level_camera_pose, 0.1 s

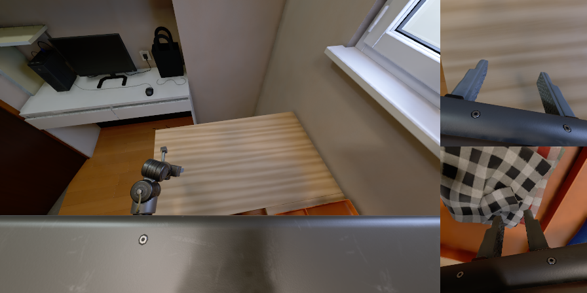R 538 763 -13, 2 100 0, -74 2 -67, 29. L -234 698 300, 3 91 42, 98 5 -17, 70. Base. Head 0 58. Camera 844, 0 85 53, 100 0 0
R634691247502600500426502433029 L442675325503591542598505483070 B500500500 E500500

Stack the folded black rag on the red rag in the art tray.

R634693246500600500422500437029
